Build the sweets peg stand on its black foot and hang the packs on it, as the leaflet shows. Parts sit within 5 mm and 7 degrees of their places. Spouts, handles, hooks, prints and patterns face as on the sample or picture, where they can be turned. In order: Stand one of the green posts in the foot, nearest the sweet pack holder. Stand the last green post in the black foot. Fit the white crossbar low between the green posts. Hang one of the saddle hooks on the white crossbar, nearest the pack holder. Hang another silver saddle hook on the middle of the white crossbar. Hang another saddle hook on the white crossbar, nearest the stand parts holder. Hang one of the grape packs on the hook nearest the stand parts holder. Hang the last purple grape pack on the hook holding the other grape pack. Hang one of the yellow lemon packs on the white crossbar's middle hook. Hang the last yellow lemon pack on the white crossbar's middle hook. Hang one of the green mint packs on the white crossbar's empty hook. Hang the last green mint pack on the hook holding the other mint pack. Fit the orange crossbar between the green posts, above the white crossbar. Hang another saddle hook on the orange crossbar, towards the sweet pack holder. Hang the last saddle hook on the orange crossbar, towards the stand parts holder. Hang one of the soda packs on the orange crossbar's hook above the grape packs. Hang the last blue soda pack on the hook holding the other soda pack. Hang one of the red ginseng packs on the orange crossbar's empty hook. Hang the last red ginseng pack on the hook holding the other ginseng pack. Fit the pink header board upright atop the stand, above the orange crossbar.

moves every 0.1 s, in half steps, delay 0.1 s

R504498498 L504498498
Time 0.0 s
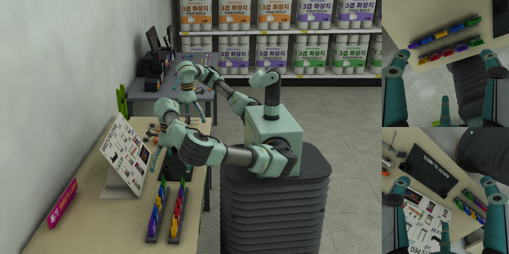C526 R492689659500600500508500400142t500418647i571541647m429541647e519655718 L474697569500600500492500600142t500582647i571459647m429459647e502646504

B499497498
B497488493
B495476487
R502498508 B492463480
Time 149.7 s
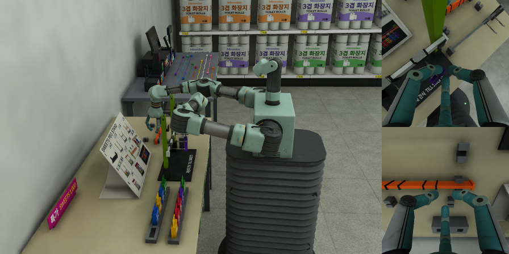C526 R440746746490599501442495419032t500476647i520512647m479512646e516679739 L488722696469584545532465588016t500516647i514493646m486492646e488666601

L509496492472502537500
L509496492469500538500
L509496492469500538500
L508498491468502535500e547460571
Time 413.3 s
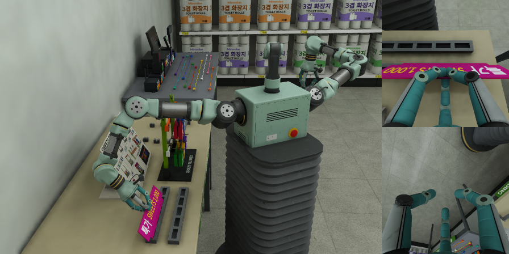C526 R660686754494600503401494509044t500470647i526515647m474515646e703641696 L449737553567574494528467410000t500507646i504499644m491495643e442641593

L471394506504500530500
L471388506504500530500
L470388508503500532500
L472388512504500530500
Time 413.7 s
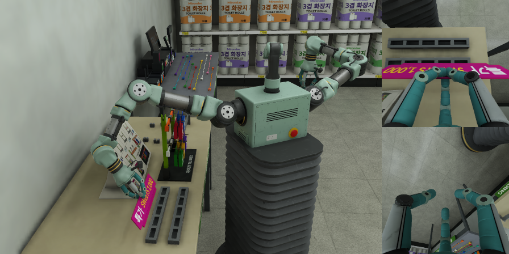C526 R660686755494600502401494509044t500470647i526515647m474515646e703641696 L443721555553584495533473410000t500507646i504499644m491495643e447625600

L476388518503500527500
L482388524502500524500
L487388530503500523500
L492390534502500520500
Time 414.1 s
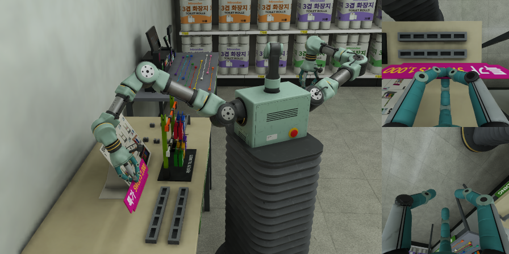C526 R660686754494600503401494509044t500470647i526515647m474515646e703641696 L439703558539592496537480409000t500507646i504499644m491495643e456609605

L495392536503500518500
L496404535503500515500
L497416529502500513500
L498426524501500510500e521488560
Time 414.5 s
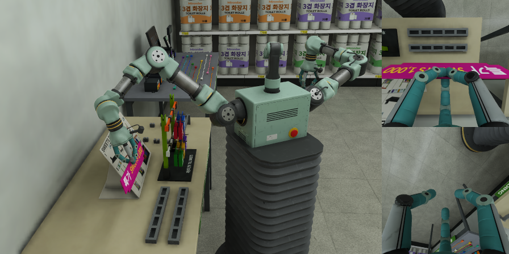C526 R661686755494600502401494509044t500470647i526515647m474515646e703641696 L437686564529596497539485409000t500507646i504499644m491495643e466598610

L497424526503500511500e489536607
L494414531501500514500e467572633
L491404536502500517500e465582621
L490396538502502520500e475568587
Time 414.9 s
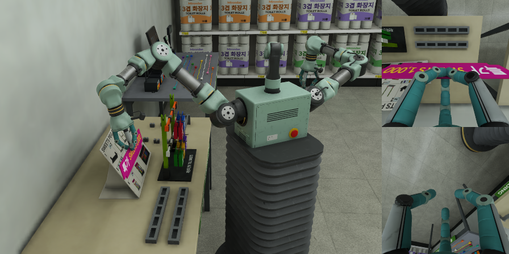C526 R661686754494600503401494509044t500470647i526515647m474515646e703641696 L436673569522597498540489409000t500507646i504499644m491495643e463606628

L493398535503502518500e484550556
L496404530504502516500e492532534
L497420526504500514500e497518521
L498438520e499508513
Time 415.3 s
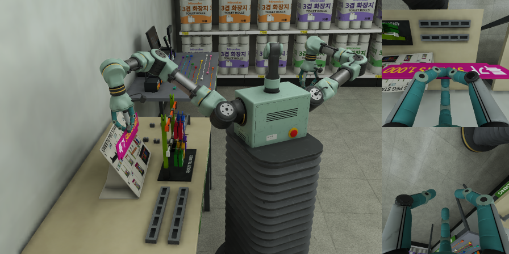C526 R661686755494600502401494509044t500470647i526515647m474515646e703641696 L435657575512599498540493409000t500507646i504499644m491495643e460612635

L497462512501500505500e502502508
L499480506e501500505
hold
hold
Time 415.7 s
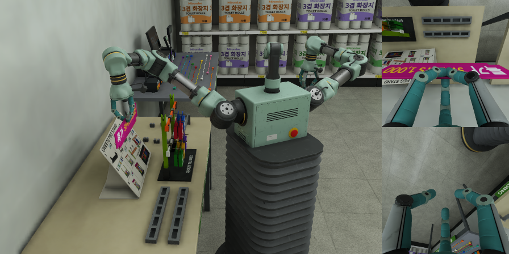C526 R661686755494600502401494509044t500470647i526515647m474515646e703641696 L434650578509600499540495409000t500507646i504499644m491495643e460613636

hold
hold
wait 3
L502500497
hold
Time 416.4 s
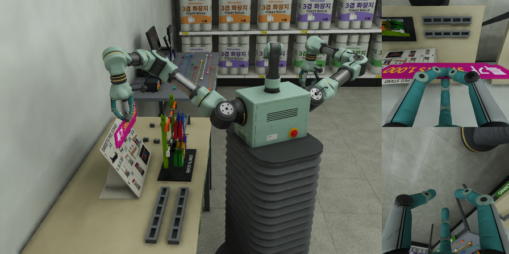C526 R661686755494600502401494509044t500470647i526515647m474515646e703641696 L434650578509600499540495409000t500507646i504499644m491495643e460613636

hold
hold
hold
B502498499
B507494499
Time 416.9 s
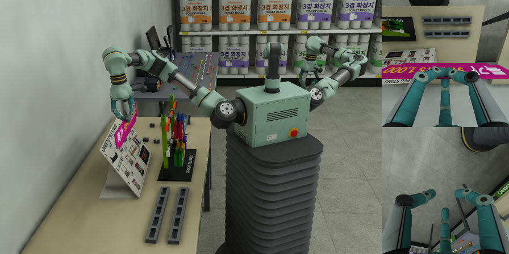C526 R661686755494600503401494509044t500470647i526515647m474515646e704641696 L434651578509600499540496409000t500507646i504499644m491495643e460613636

B516487500
B524480501
L504492509499500502500 B532474500
L506492510 B538468500
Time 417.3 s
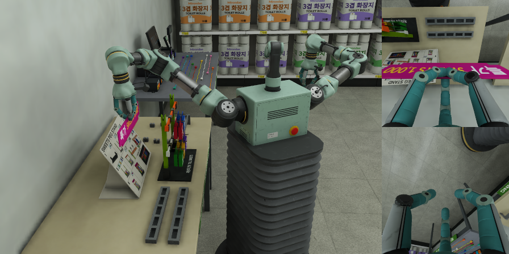C526 R664685764494600503401494509044t500470647i526515647m474515646e707641707 L437651587509600499540496409000t500507646i504499644m491495643e464613647

B545463500
B549459501
B553456500
B555454500
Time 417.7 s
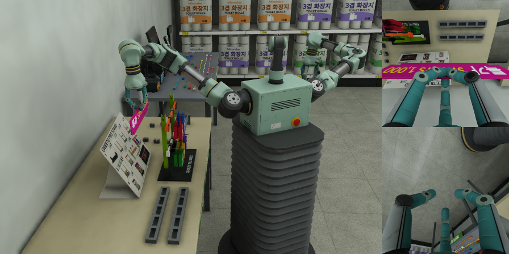C526 R671686785494600502401494509044t500470647i526515647m474515646e713641724 L445651608508600499541496409000t500507646i504499644m491495643e470613664

B557453500
B557453500
B556454500
B554455500
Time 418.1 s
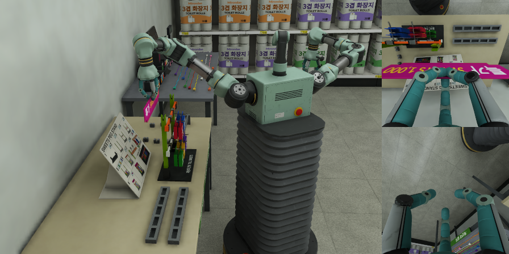C526 R681686813494600502401494509044t500470647i526515647m474515646e723641751 L455650637508600499540496409000t500507646i504499644m491495643e480613691

B550458501
B546462501
B540467500
B534472500
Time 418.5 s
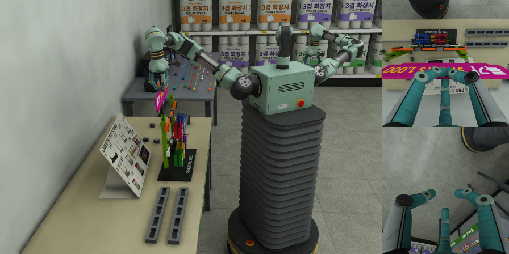C526 R691686840494600502401494509044t500470647i526515647m474515646e734641781 L465650663508600499541496409000t500507646i504499644m491495643e490613721

B526478500
B518485500
B510492500
hold
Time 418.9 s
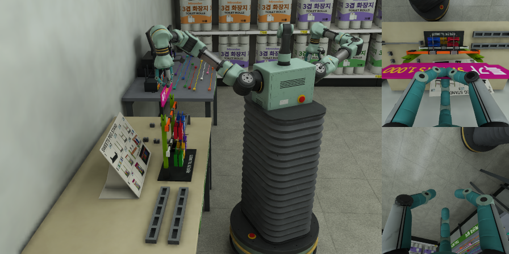C526 R695686851494600502401494509044t500470647i526515647m474515646e737641791 L468650673508600499541496409000t500507646i504499644m491495643e494613731

hold
hold
hold
hold
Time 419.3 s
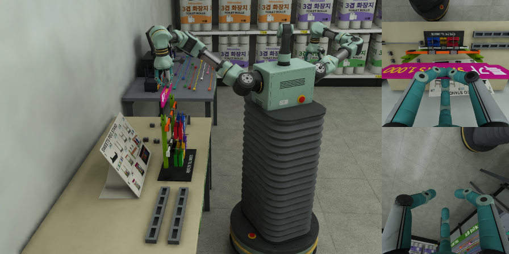C526 R694685849494600503401494509044t500470647i526515647m474515646e737641791 L468651672508600499541496409000t500507646i504499644m491495643e494613731

hold
hold
hold
hold
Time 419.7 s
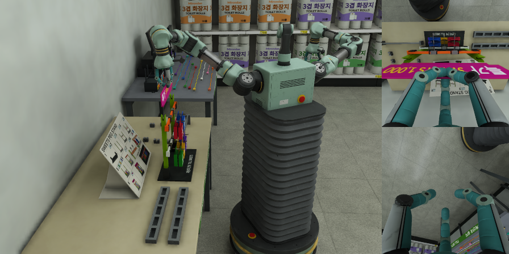C526 R694686850494600502401494509044t500470647i526515647m474515646e737641792 L468650673508600499541496409000t500507646i504499644m491495643e494613731

hold
hold
hold
L503502499
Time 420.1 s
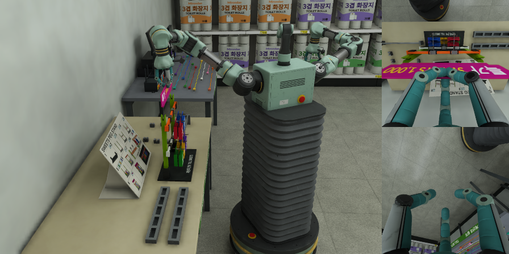C526 R694686850494600502401494509044t500470647i526515647m474515646e737641792 L468651673508600499541496409000t500507646i504499644m491495643e494613731

L504510500
L507520500502498501500
L506526501
L506524501
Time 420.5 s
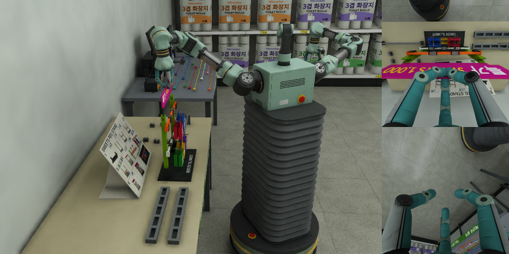C526 R694686850494600502401494509044t500470647i526515647m474515646e737641792 L468653673508600499541496409000t500507646i504499644m491495643e494614732

L506520501
hold
hold
hold
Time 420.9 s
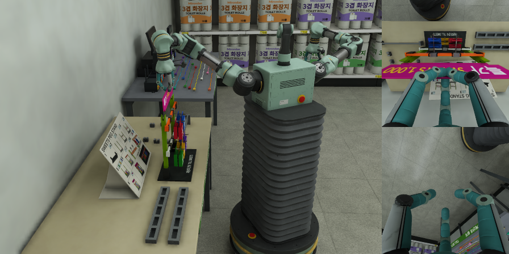C526 R694686850494600502401494509044t500470647i526515647m474515646e737641792 L469656674508600500542496409000t500507646i504499644m491495643e493617734

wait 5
L498504499501500503500
L495512501
L492520502500498504500
L493524500
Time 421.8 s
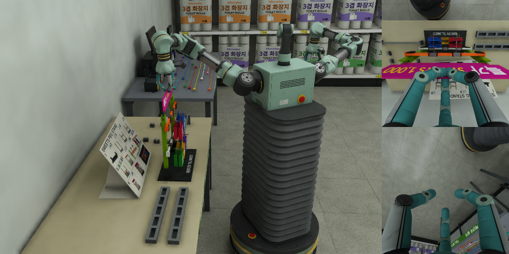C526 R694686850494600502401494509044t500470647i526515647m474515646e737641792 L469657674507600500541497409000t500507646i504499644m491495643e492617734

L496526500
L498526499
L499526497
L499526497
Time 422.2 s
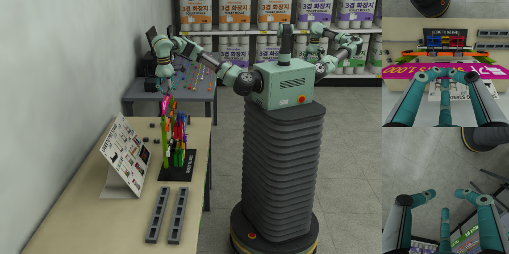C526 R694686850494600502401494509044t500470647i526515647m474515646e737641792 L468662674506600500542497409000t500507646i504499644m491495643e491621736

L499526497
L501526498
L501524498
L501520498
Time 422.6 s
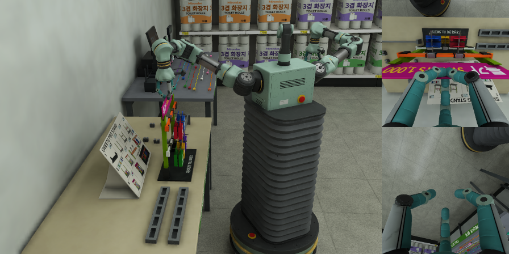C526 R694686850494600502401494509044t500470647i526515647m474515646e737641792 L468667674506600500542497409000t500507646i504499644m491495643e490624736

L501514498
hold
hold
hold
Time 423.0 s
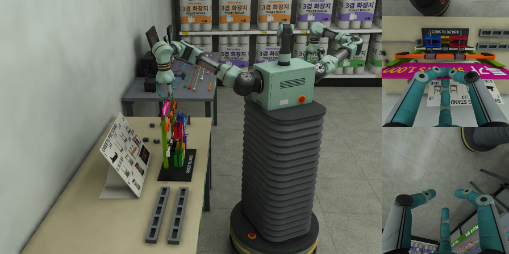C526 R694686850494600502401494509044t500470647i526515647m474515646e737641792 L468669674506600499542497409000t500507646i504499644m491495643e489626737

hold
Lt500479486i477512481m521512484
Lt500493496i491505495m508505496
L499500497t500501500i501500500m499500500
Lt500502500i502499500m498499500e498508503
Lt500502499i502498500m498498500
Lt500503499i503498500m497498500
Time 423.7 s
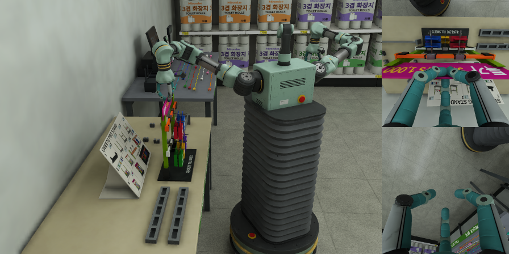C526 R694686850494600502401494509044t500470647i526515647m474515646e737641792 L468669674506600500542497409004t500510647i507499644m489493644e489626737

Lt500513500i512491502m487493502
Lt500518500i519487501m482490502
Li516489501m487492502
Lt500508500i510494501m494497501
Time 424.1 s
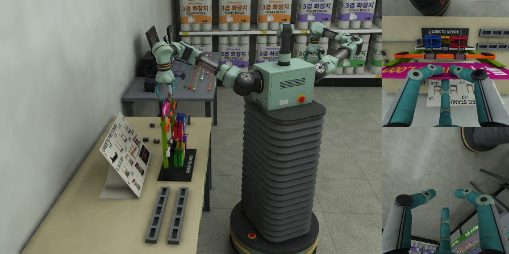C526 R694686850494600502401494509044t500470647i526515647m474515646e737641792 L467669674506600499542497409027t500522646i516492646m479488645e489627737

Li504497501m500500501
hold
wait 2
L501496498
L501488498
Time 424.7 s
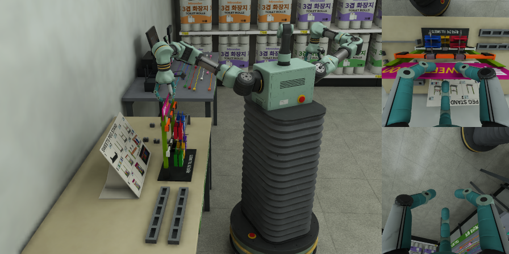C526 R694686850494600502401494509044t500470647i526515647m474515646e737641792 L468669674506600499542497409044t500530646i526485646m474485647e489627737

L502474497
L503458490
L507446481
L513450454
